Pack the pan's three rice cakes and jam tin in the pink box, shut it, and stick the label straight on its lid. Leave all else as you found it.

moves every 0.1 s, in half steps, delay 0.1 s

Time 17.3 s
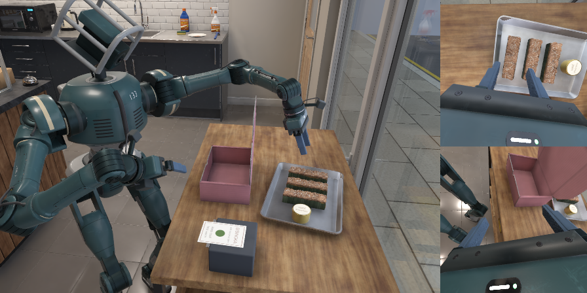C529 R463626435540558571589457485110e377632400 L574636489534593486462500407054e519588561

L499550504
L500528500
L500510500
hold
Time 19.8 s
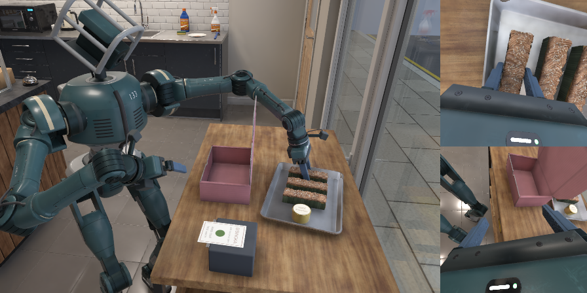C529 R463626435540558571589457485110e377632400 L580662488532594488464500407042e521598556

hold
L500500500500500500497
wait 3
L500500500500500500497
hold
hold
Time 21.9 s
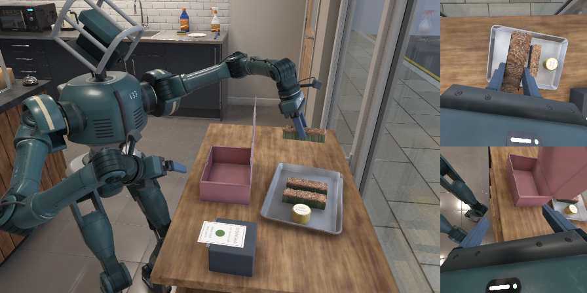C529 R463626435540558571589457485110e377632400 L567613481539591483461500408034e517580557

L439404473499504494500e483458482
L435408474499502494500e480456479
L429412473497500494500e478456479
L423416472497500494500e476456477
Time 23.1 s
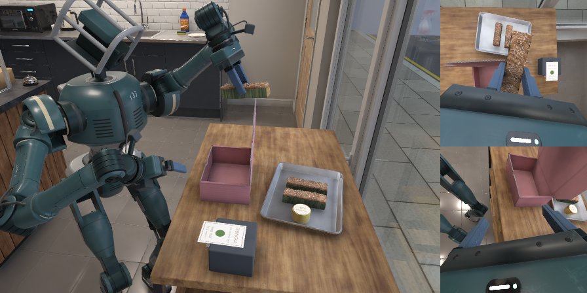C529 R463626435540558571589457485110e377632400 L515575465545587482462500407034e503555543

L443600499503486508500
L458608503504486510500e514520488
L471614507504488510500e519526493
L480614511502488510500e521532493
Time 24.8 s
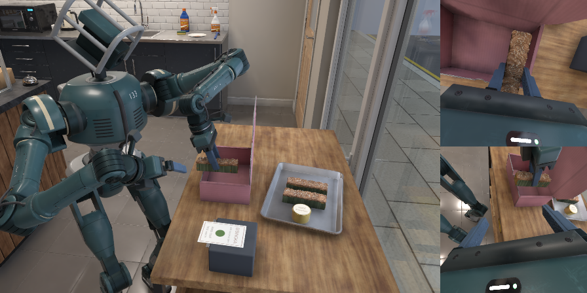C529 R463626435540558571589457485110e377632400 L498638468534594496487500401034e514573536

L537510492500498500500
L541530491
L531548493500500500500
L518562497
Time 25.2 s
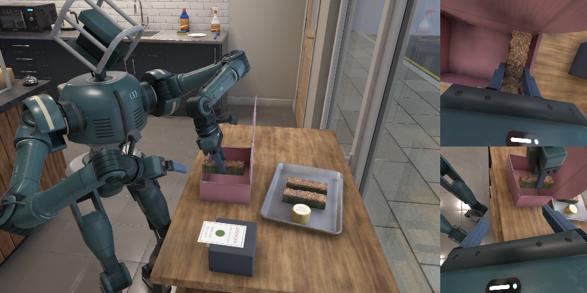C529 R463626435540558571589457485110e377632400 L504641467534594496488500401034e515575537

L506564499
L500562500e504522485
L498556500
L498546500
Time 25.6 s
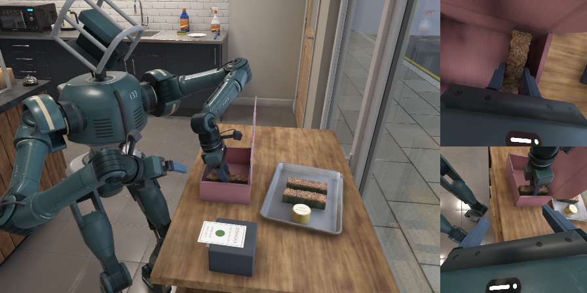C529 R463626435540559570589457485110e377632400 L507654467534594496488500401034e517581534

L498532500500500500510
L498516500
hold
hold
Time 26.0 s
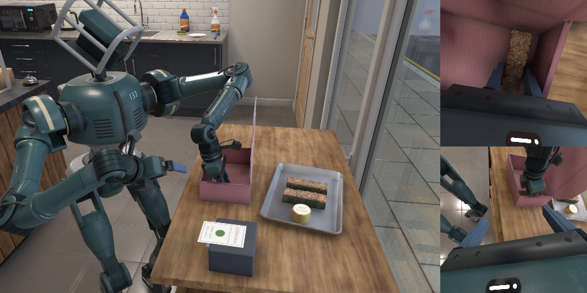C529 R463626435540558571589457485110e377632400 L507661467534594496488500401044e517584533

hold
hold
R500478500 L502486500
R500452500 L502470500
R500424502 L500456500
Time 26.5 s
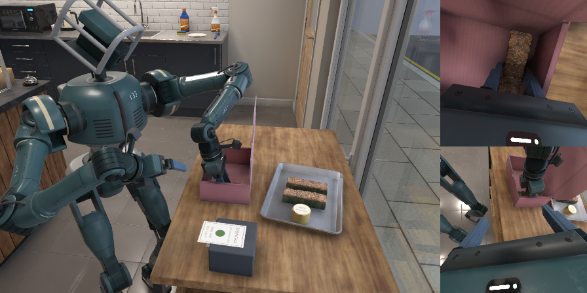C529 R463623435540558571589457485110e377632400 L507659467534594496488500401044e517584533

R498406502 L500450500
R498394500 L498446502
R498390500 L498440502e492470513
R500392502 L493438507e490466516
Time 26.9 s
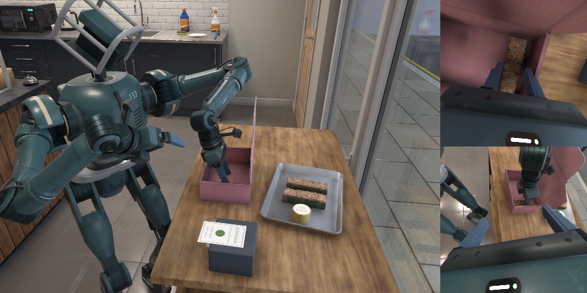C529 R463604434540559570589457485110e383621398 L506649467534594496488500401044e516580535

R500392502 L490438512
R500392502 L479448522
R500392502 L472458529
R498396502 L467466534
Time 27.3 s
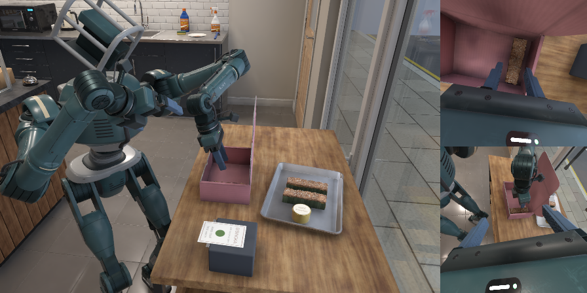C529 R463581435540559570589457485110e390606399 L503637470534594496488500401044e515574539

R498406502 L469474533
R500426500 L476482526
R500448500 L481488521
R500474500 L490492512
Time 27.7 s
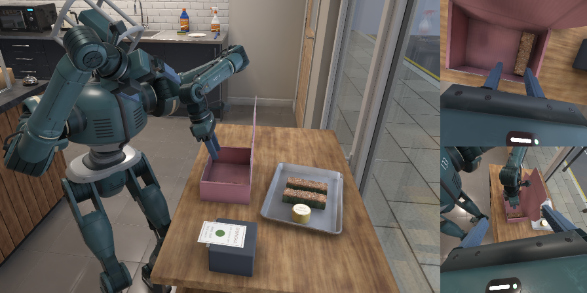C529 R463563435540559570589457485110e395591403 L497632477534594496488500401044e514571544

hold
L500500500
hold
R500500500
hold
B500499501
B500498506
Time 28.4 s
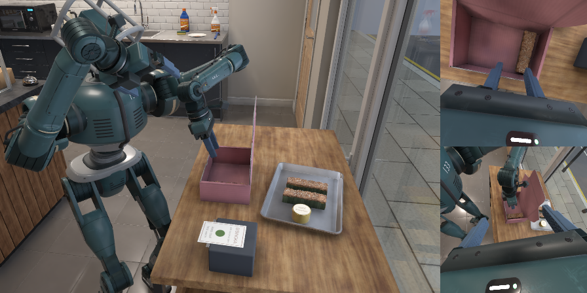C529 R463561435540559570589457485110e395588404 L496631478534594496488500401044e514571545

B499495512
B498492519
B498490525
B498487531
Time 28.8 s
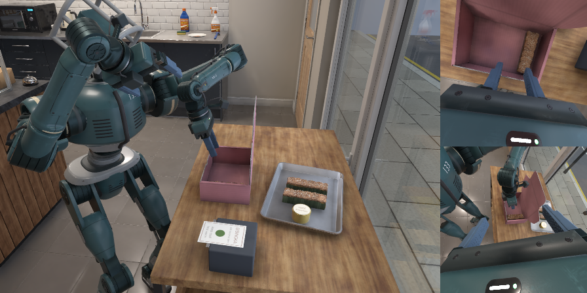C529 R464561436538559571589457488110e397588403 L496631480534594497491500400044e511571547

B498484537
B497482544
B497480549
B496478554
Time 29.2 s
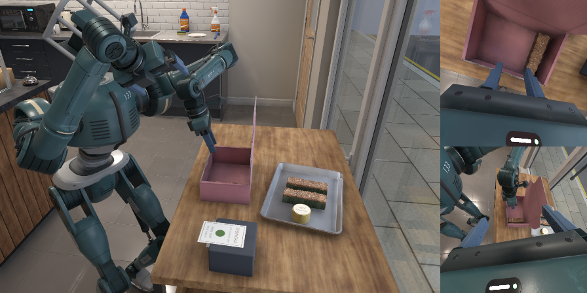C529 R467561440530559575590457497110e404588400 L494631487534594501501500400044e503571556

B496475560
B496473565
B497471569
B497470572
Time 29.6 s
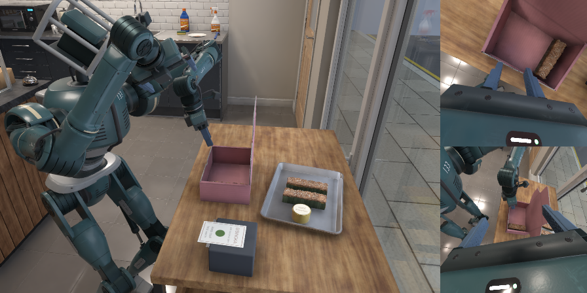C529 R471561448517559579589457513110e416588398 L490631499534594506518500402044e487571568

B496469576
B496467579
B496466582
B496465585
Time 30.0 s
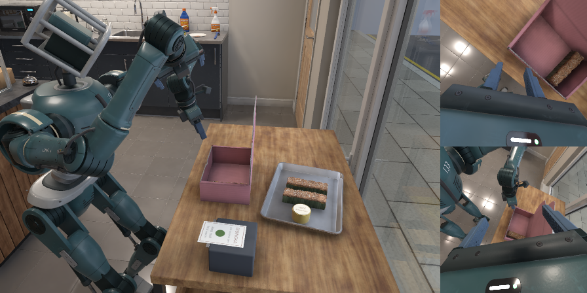C529 R475561458500559581584457532110e432588397 L482631512532594513539500408044e464571578

B495465586
B495464588
B496463589
B496463589
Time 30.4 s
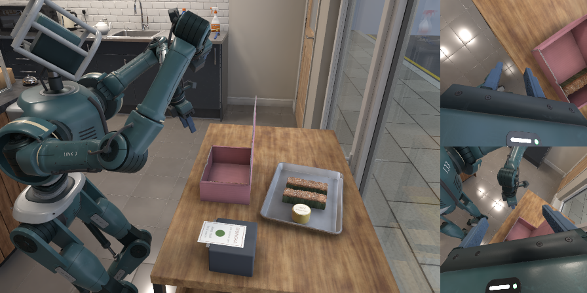C529 R476561470479559578574457552110e450588401 L470631525527594521561500421044e435571585

B496463589
B496463588
B496464587
B496465586
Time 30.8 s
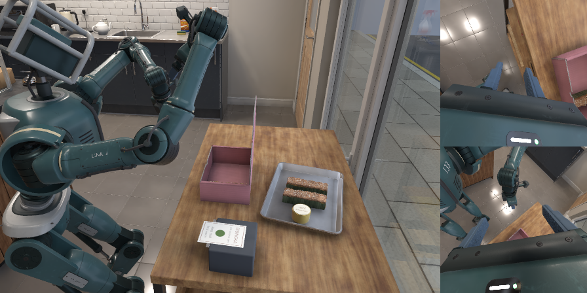C529 R474561483460559570558457569110e466588409 L454631534521594527579500439044e406571583

B496465584
B496466581
B496468578
B496469575
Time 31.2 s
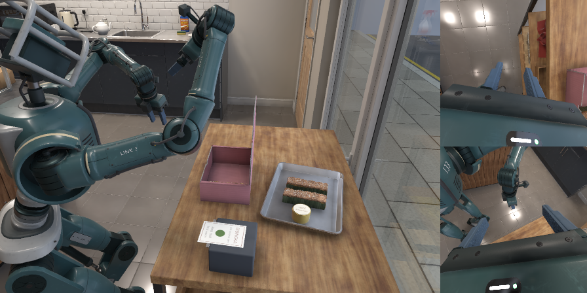C529 R469561494444559559540457581110e480588421 L438631539514594531592500460044e379571575

B496471570
B496472566
B496475562
B496476558
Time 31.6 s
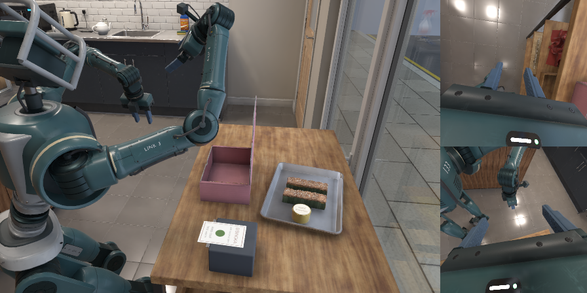C529 R463561502433559546522457587110e488588433 L423631540507594534598500480044e358571563

B497479552
B497481546
B497483541
B498486534
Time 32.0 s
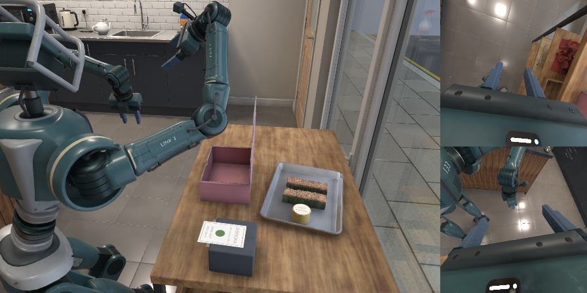C529 R457561508427559535508457590110e493588443 L412631538502594534600500495044e344571551

B498488528
B499491522
B499494516
B499497509
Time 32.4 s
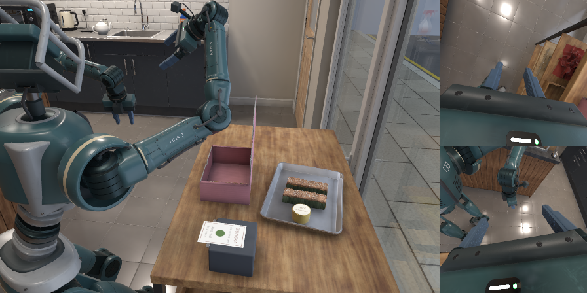C529 R454561510424559529500457590110e495588449 L406631537499594534600500504044e337571543

hold
hold
hold
hold
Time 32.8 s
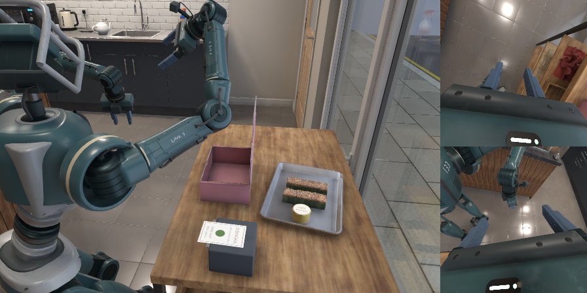C529 R453561511424559527499457590110e495588450 L405631537498594534600500505044e336571542

hold
hold
Re506490489
Re512478474
Re515470465
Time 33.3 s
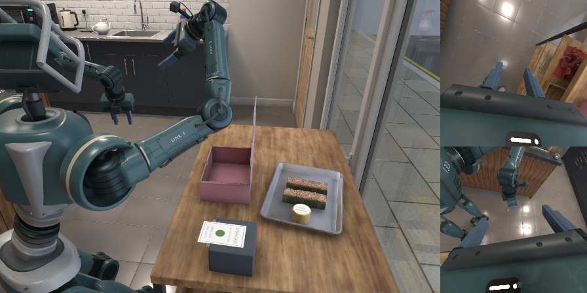C529 R453561511424559527499457590110e496587449 L405631537498594534600500505044e336571542

R500498500e512466464
Re508464464
Re507466467
Re503466467
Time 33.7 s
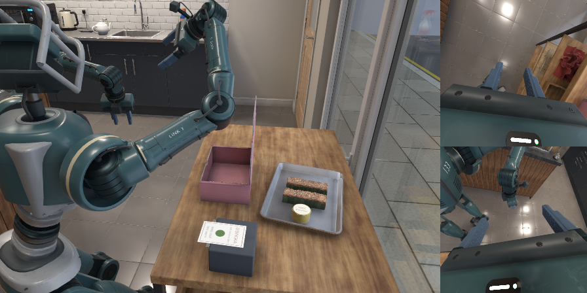C529 R453561511424559527499457590110e498580442 L405631537498594534600500505044e336571542

R500498498502500500500e501464469
Re499464470
R500498500e496462472
Re492462475
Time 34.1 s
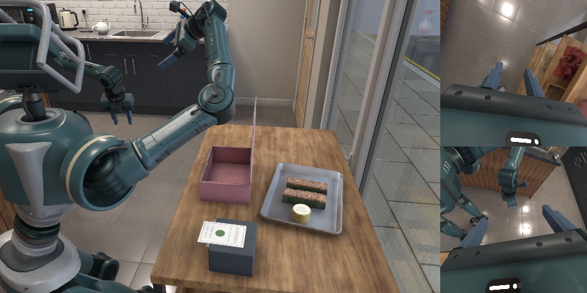C529 R453561511424559527499457590110e499573436 L405631537498594534600500505044e336571542

Re493474481
hold
hold
R515496504503506506460
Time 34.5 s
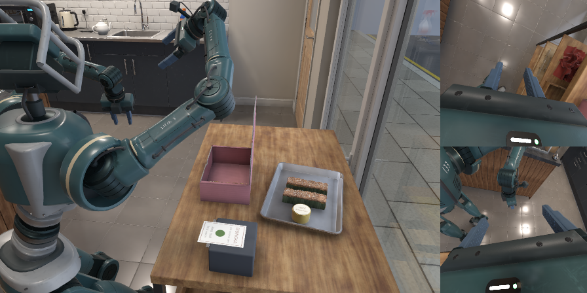C529 R453561511424558528499457590110e497568432 L405631537498594534600500505044e336571542

R534492509506512511460
R553490512507520519460
R563488514510524525460
R571488515512526526463
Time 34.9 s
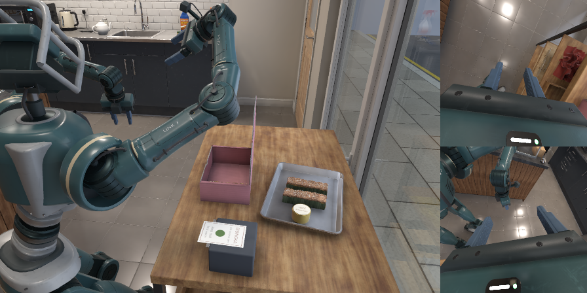C529 R461559513422550538513454588086e500570429 L405631537498594534600500505044e336571542

R575490514512526526500
R577492514510528527500e523528464
R579494514510528527500e520528462
R581496511510528525500
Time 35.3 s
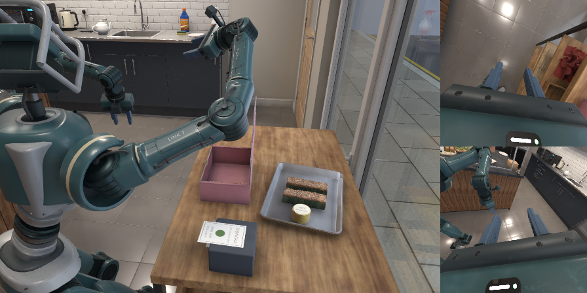C529 R476557516423531557539451578053e505577422 L405631537498594534600500505044e336571542

R583500511510528525500
R584504509510530525500
R584506507510530525500
R588508504508530525500
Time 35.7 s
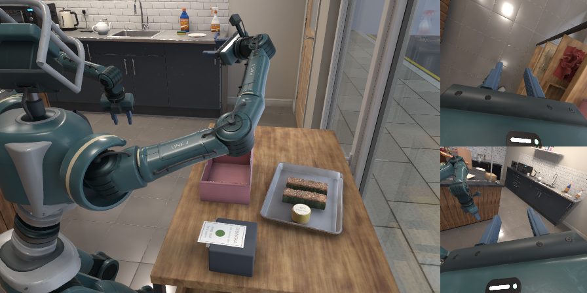C529 R494558518433513573562455564053e509584415 L405631537498594534600500505044e336571542

R588510504508530525500
R589514502508530525500
R589518500508530523500
R589520498508532523500e505522471
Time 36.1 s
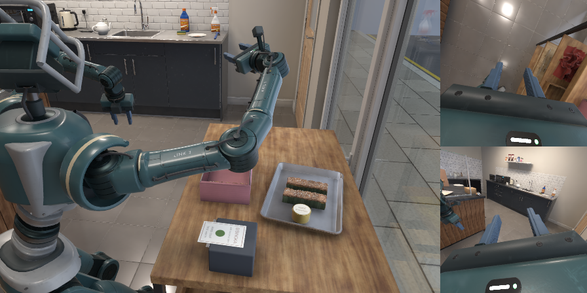C529 R512560518449498586581465547053e511591409 L405631537498594534600500505044e336571542

R591524498508532523500
R590526496505532521500
R590528494503532522500
R588530492503532522500
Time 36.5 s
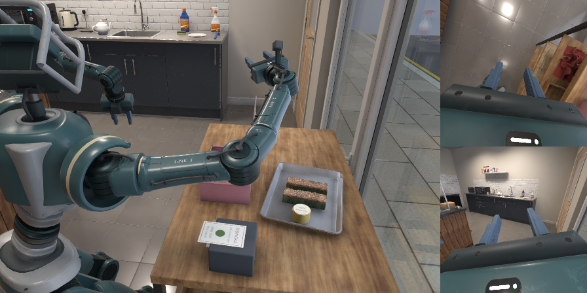C529 R531565518472487595594477525053e512596404 L405631537498594534600500505044e336571542

R588532490503534522500
R587536488503534522500
R585538484503534522500
R584540482503534520500
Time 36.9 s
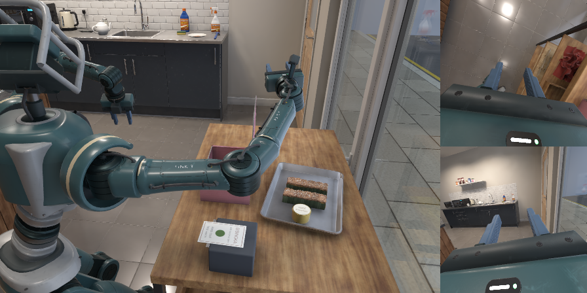C529 R549572515497482598600492501053e512601400 L405631537498594534600500505044e336571542

R582540481501534520500
R580542479499534520500
R577544477499534520500
R573546474499534520500
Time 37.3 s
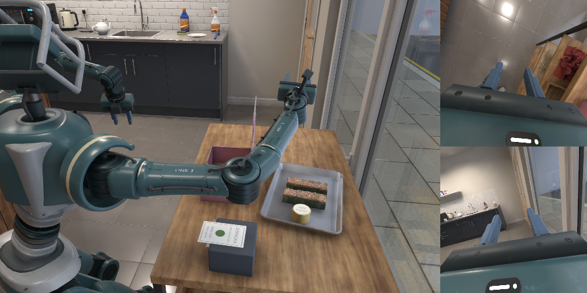C529 R566581511524483596597507477053e512604397 L405631537498594534600500505044e336571542

R571550472500534522500
R566548471497534521500
R564548469495534521500
R560548468495534521500
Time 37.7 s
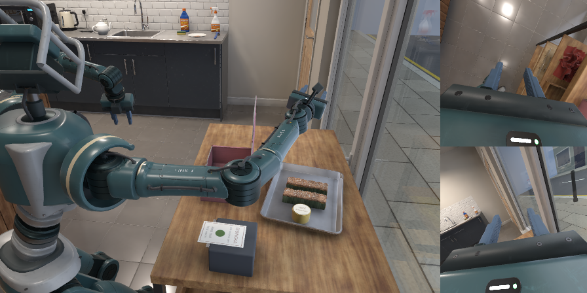C529 R580591505548490587587520454053e512604395 L405631537498594534600500505044e336571542

R557550466495532521500e501482504
R551552465496532523500e498482502
R547554464494532523500
R539550463494532523500
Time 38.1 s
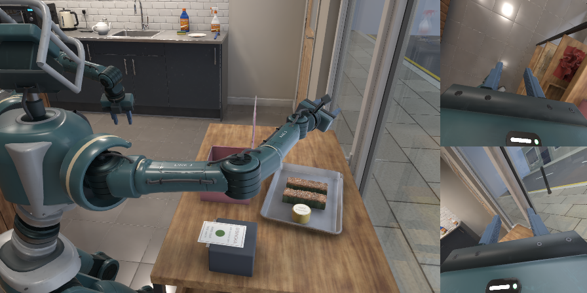C529 R592602498568502573569531435053e512600396 L405631537498594534600500505044e336571542

R535552464494530523500
R528554463494530523500
R524554462492530524500
R518552463492528526500
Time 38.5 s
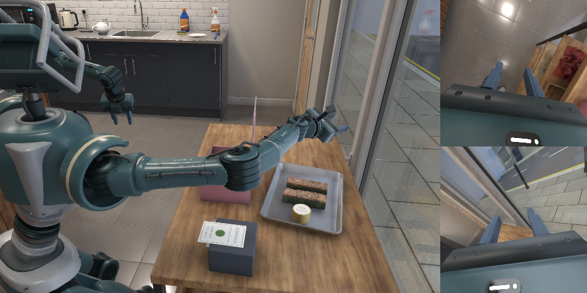C529 R599613490581518556547537420053e512596397 L405631537498594534600500505044e336571542

R512552464492528528500
R506554463490528528500
R500552464490526528500
R494548464491526530500
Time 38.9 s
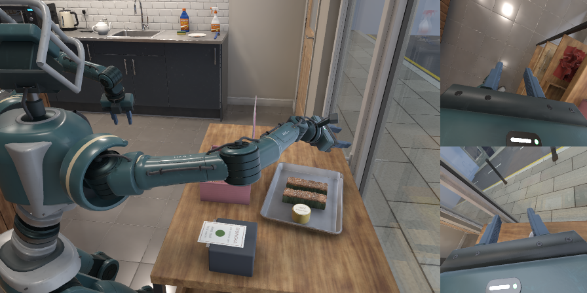C529 R601624482585537537522538410053e512594400 L405631537498594534600500505044e336571542

R488546465491524530500
R480546467489522530500
R475544468489522532500
R469540471489520532500
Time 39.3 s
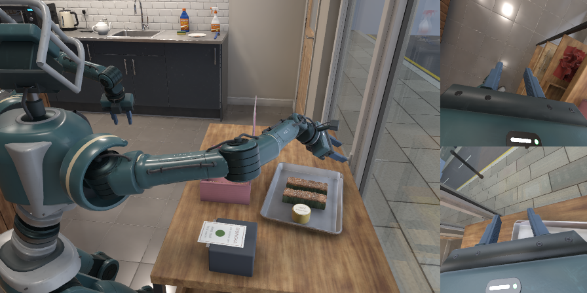C529 R598634474580557520499534406053e512593402 L405631537498594534600500505044e336571542

R465538473489520534500
R459534474489518534500e498490514
R453530475487516534500e499488516
R450524478487514534500
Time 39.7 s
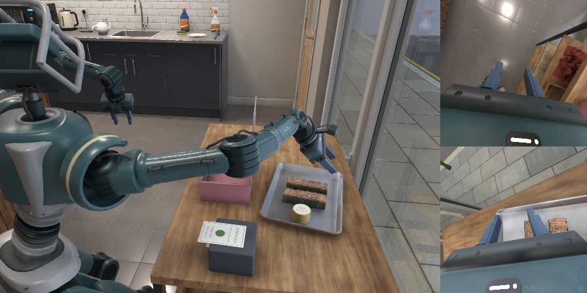C529 R590641469565576504479523405053e512592404 L405631537498594534600500505044e336571542

R446520478490514536500
R442516481490512536500
R443510483489510534500
R451504488491506530500
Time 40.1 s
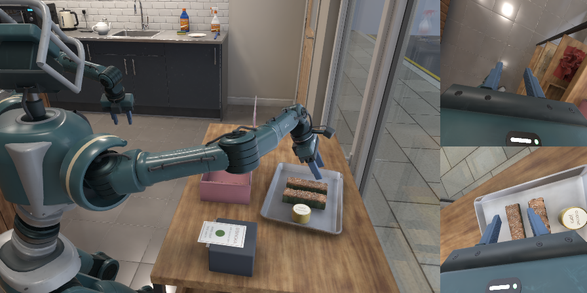C529 R578645464544589492466509406053e511591407 L405631537498594534600500505044e336571542

R462502492493504521500
R479500495496502513500
hold
hold
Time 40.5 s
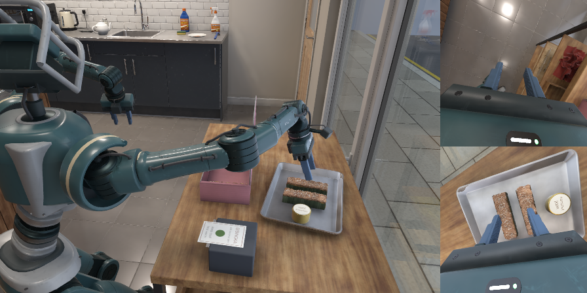C529 R572645463532594487463500407053e511591408 L405631537498594534600500505044e336571542

R500502500
R498502502
R491508520500496500500
R484518537500494500500
R485534545500492500500
